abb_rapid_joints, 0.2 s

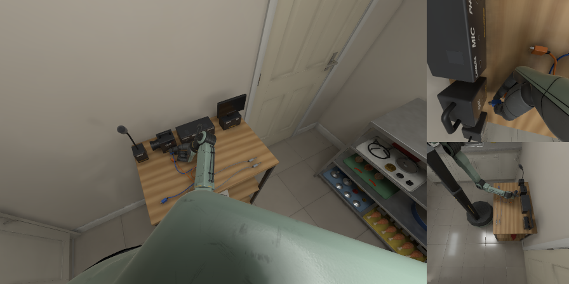R joints 73 23 75 41 -91 98, 438 -490 915, 96 20 -20, -19 -5 -98, 0, tips 12 44 147, 22 68 150, 8 54 76, -14 52 67. Torso joints 722. Base. Head -71 53. Camera 54 -71 1694, 20 -57 -80, -95 -32 0
MoveAbsJ [72.9,22.6,74.5,41.5,-91.4,98.3], vmax, fine, tool0;
g_MoveTo 0.0;
Set_thumb [11.6,44.5,147.0];
Set_index [22.4,67.6,150.4];
Set_middle [8.5,54.3,75.7];
Set_ring [-13.5,52.0,66.9];
Set_torso [722.0];
Set_base [0.0,0.0,0.0];
Set_head [-71.0,53.0];

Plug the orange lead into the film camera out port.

MoveAbsJ [73.6,21.4,77.2,41.6,-92.9,98.7], vmax, fine, tool0;
Set_thumb [19.6,57.0,143.9];
Set_index [23.9,55.5,146.1];
Set_middle [8.5,54.3,75.9];
Set_ring [-13.5,52.1,66.8];
